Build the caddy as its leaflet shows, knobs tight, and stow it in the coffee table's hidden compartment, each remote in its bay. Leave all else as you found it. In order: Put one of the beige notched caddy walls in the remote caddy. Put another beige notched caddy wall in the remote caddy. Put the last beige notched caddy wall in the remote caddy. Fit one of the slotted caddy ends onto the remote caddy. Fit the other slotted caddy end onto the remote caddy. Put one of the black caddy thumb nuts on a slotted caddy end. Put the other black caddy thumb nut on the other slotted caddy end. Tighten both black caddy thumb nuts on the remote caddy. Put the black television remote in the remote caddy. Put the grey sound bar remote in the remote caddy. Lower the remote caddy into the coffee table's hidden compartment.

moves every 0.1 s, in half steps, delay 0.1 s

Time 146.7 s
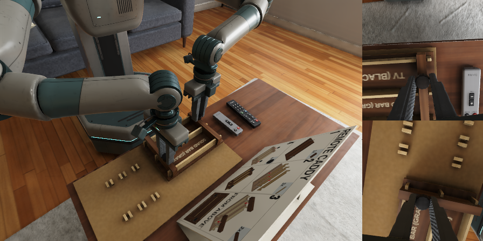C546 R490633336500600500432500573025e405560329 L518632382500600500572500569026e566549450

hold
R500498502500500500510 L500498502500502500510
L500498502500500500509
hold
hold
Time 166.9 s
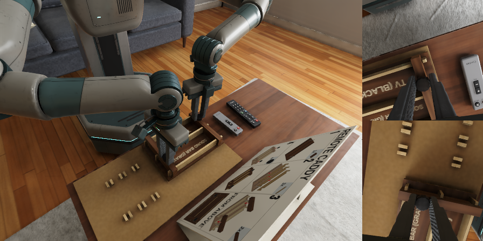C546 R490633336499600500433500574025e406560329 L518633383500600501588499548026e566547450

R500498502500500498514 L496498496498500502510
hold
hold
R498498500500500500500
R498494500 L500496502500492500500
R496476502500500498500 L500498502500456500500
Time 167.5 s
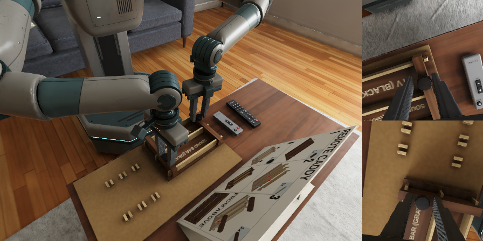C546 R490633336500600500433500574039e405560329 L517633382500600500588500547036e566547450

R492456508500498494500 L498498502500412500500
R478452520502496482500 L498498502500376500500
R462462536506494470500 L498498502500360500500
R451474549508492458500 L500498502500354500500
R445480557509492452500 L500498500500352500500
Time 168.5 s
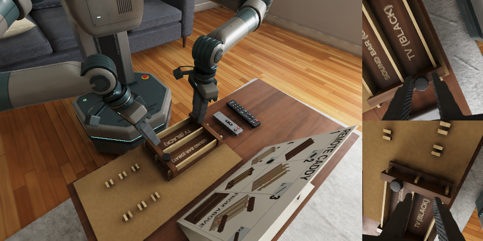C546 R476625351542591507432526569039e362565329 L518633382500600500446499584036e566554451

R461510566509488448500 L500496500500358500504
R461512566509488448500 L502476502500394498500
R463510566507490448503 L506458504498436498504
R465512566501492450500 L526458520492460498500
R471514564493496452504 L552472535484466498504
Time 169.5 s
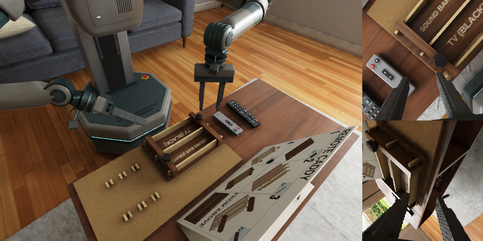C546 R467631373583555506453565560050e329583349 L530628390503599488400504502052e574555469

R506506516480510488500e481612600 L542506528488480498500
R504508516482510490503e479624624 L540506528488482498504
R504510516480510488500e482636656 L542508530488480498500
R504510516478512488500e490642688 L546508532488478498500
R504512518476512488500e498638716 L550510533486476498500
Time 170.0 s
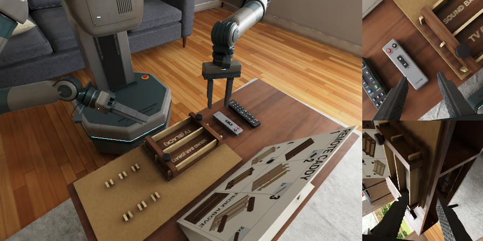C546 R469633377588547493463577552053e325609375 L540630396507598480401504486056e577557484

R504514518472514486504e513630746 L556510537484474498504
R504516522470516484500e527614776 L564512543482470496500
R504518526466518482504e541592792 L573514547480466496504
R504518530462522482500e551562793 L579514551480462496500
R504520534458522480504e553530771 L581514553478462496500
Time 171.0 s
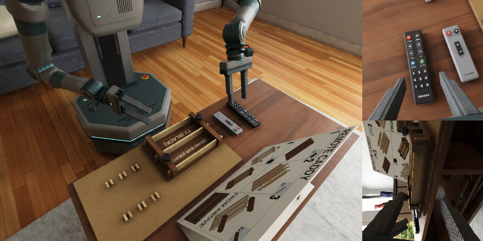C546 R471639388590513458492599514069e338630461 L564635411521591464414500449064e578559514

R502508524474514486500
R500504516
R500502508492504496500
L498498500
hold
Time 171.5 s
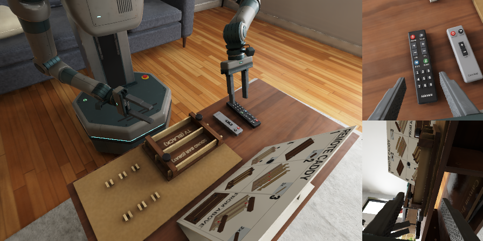C546 R472641392587501450499600500069e340628466 L564635412522591464414500449064e578559514

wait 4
L498498498
hold
hold
L498498500
hold
hold
L496514502500496500500
L494530502500494498500
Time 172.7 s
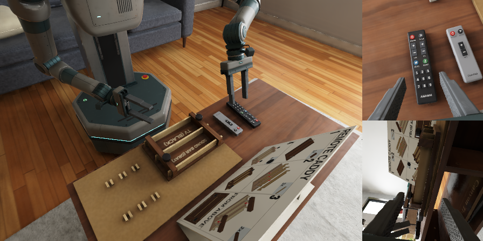C546 R472641392586501450499600500069e340628466 L564635411522591464414500449064e578560514

L494542502
L496542500
L498530500500498500500
hold
hold
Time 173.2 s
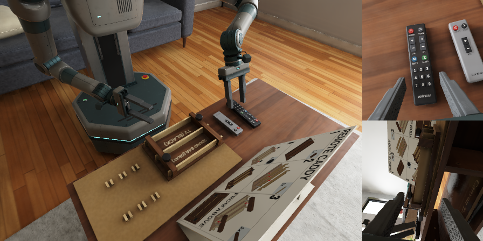C546 R472641392586501450499600500069e340628466 L563642411523591465416500446064e577564513

L498500500500500500460
L498498500500500500460
L500498500500500500460
L500498500500500500490e502494498
L500494500500500500490e502492498
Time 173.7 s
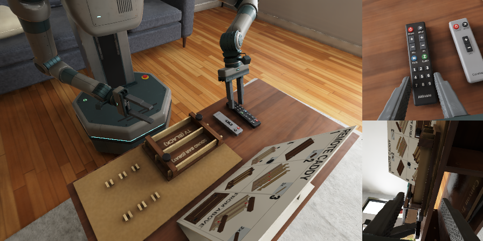C546 R472641392586501450499600500069e340629466 L563643411523591465416500446044e577564513

L500474500500500500490e504484500
L498446500e506476502
L498406500e510458506
L496380498500502498500e512448504
L484378490500512498500e512444496
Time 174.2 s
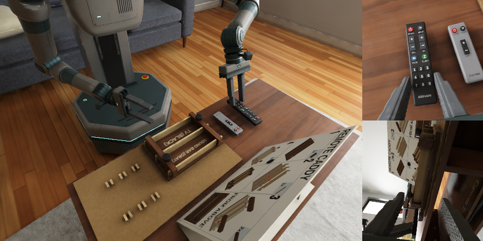C546 R472641392586501450499600500069e340629466 L563634411523591465416500446044e579558513

L466394478502522498500
L448428463502536500500
L435460453504544500500
L429484449504550500500
L425494447504552500500
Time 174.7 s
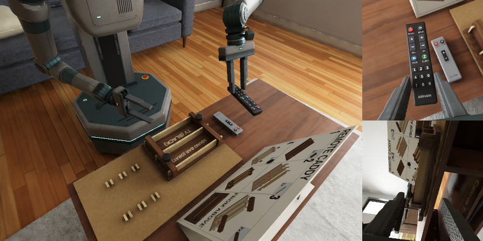C546 R472641392586501450499600500069e340629466 L556618406516591462407501463044e580553507

L425496449502554498500
L425496449502554498500e497498438
L425496449502554498500e497494436
L425496447504554500500
L423498449504554500500
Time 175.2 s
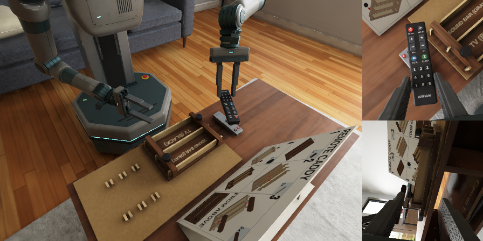C546 R472641392586501450499600500069e340629466 L541618396503592461400503499044e580552495

L425498449504554500500
L425498451504552500500
L425498449504552500500
L425498451502552500500
L425496451502554500500
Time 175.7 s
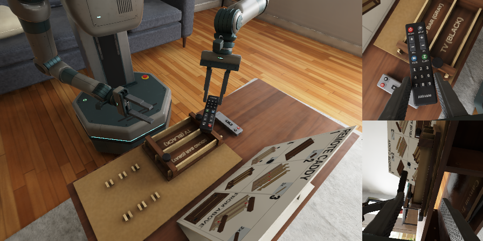C546 R472641392586501450499600500069e340629466 L529618387491593465405502531044e578552483

L425496451502554498500e479490418
L425496451502554498500e475494416
L427496451502552498500e471494414
L430500455504550500500e469498418
L442502463502542500500
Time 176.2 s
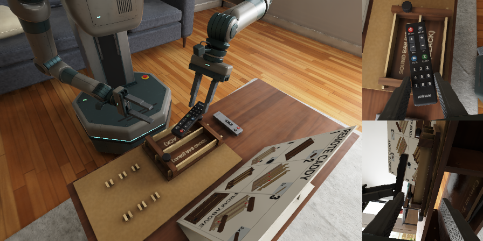C546 R472641392586501450499600500069e340629466 L513618377479594473424502565044e572551464

L454506470502534500500
L472506482
L484502490
hold
hold
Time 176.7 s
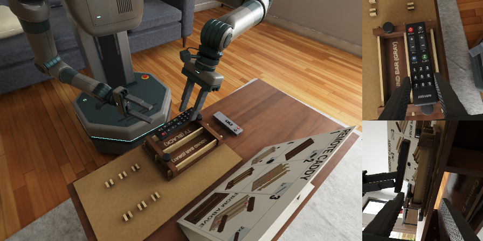C546 R472641392586501450499600500069e340629466 L506620372475594479437501578044e569552457

hold
L498512502500502500500
L498526502502504500500
L498542502
L498550500
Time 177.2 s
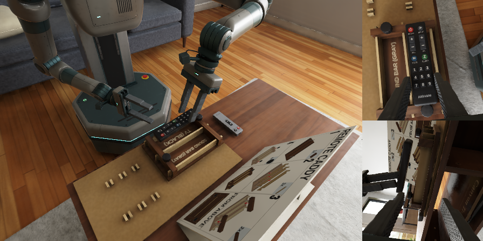C546 R472641392586501450499600500069e340629466 L505623372474595480439500579044e568554456

L498550500
L498548502
L500544502
L500538502
L500524500
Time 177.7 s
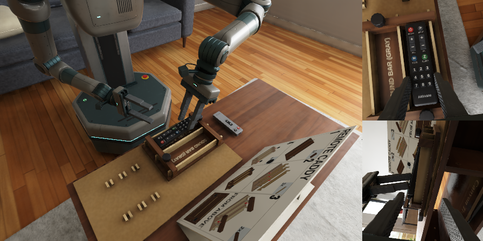C546 R472641392586501450499600500069e340629466 L505632372474595480439500579044e567559457

hold
hold
hold
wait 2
L500500502502500500510
L500500502502500500507
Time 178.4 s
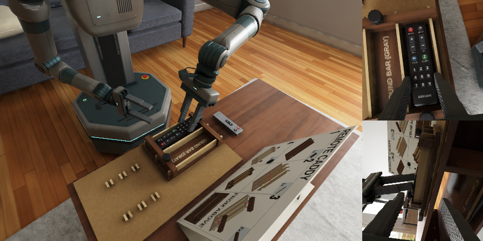C546 R472641392586501450499600500069e340629466 L505634372474594480439500579044e567560457

hold
L498498500
L498494500
L498478500
L500456500
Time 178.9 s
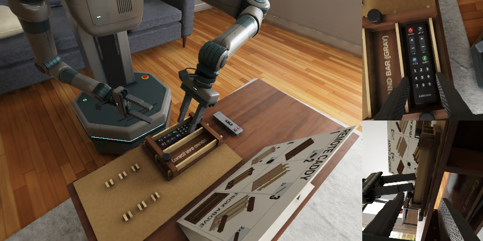C546 R472641392586501450499600500069e340629466 L505634372474595481439499579051e567560457

L504432502498496500500
L508420504498490500500
L520438506498478500500
L530466510498466500503
L542494512498456500500
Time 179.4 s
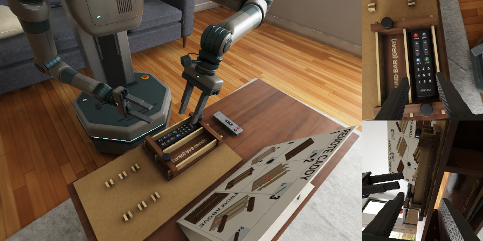C546 R472641392586500450499600500069e340629466 L508622373476594478432500573054e570554459

L546508514498452500500e518500542
L548514515496450500500
L548514515496450500500
L548514515496450500500
L548514515498450500500
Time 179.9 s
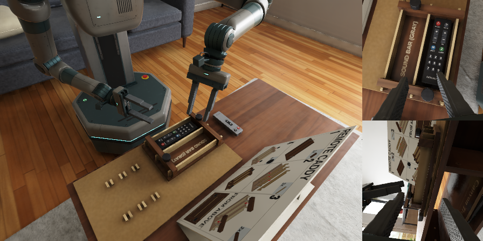C546 R472641392586501450499600500069e340629466 L517625375485594469412501547054e573555467

L548516515498448500500
L548516515496448500503
L548516515496450500500
L548516517496450500500
L548514517496450500500
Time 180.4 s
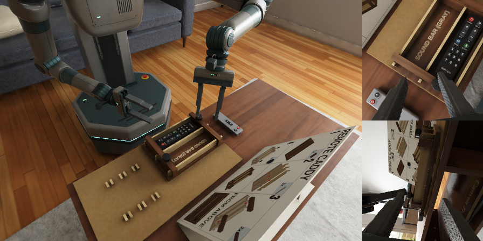C546 R472641392586501450499600500069e340629466 L527628378496593464401501514057e574559474

L548514517498450500500
L550516517498450500500e502512520
L554518517498450498500
L558524519498448496500
L556524519498448496503
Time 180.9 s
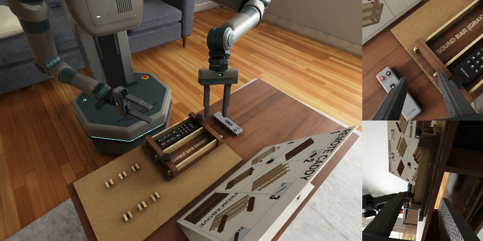C546 R472641392586501450499600500069e340629466 L535631381506593463401500484057e575561478

L548514519496448498500
L548512519496450498500
L546514520496452500500
L544514518498456500500
L536510516498462500500
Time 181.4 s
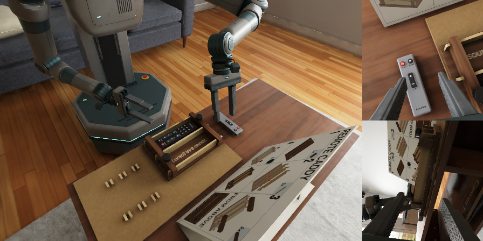C546 R472641392586501450499600500069e340629466 L545634385519592465412500452060e575565481

L528508512498470498500
hold
L508500504500490498500
hold
hold
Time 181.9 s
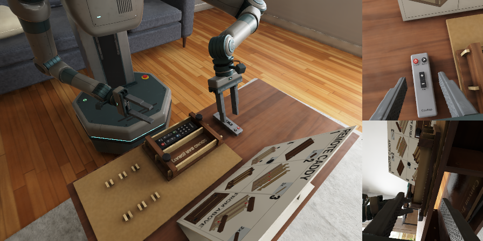C546 R472641392586501450499600500069e340629466 L550636386525591468421500438060e574568482

hold
L500516500e500502500
L500532500
L500544502
L498544500
L500532502
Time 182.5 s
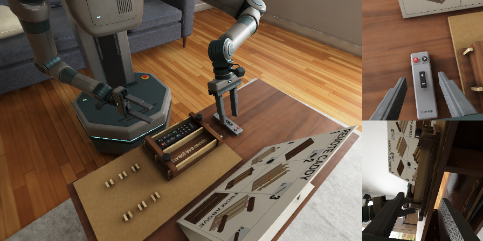C546 R472641392586501450499600500069e340629466 L550641386525592468422500438060e573570482

hold
hold
L498500500500500500460
L498498500500500500460
L498498500500500500460
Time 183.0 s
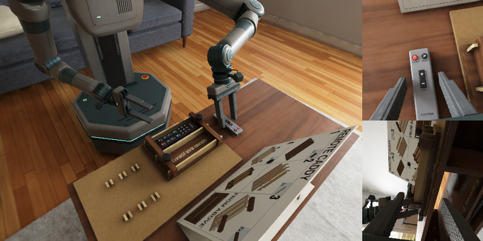C546 R472641392586501450499600500069e340629466 L550644387525592468422500438041e573571482

L498496500500500500490
L498492500500500500490
L498474500500500498490
L500448500
L500414500
L498390498500502500500e516442494
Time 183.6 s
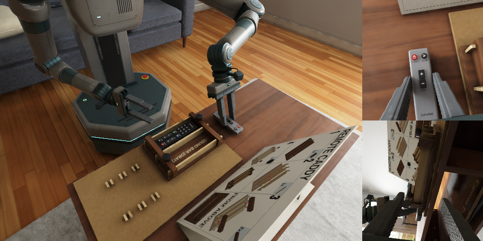C546 R472641392586501450499600500069e340629466 L550641386525591468421500438040e573570481

L486394488500514500500e514442488
L474414476500528500500e510450484
L462448466500540500500e504468482
L456472460500546500500
L454488458500550500500
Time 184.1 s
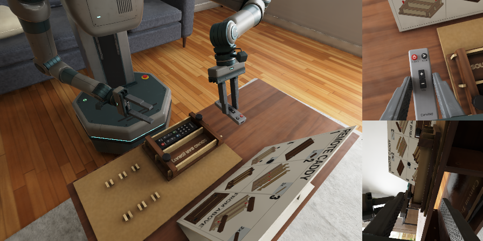C546 R472641392586501450499600500069e340628466 L546623383521591465413500450040e576560479

L454494456500552500500
L452496457500552500500
L452496457500552500500
L452498459498552500500
L452498461498552500500
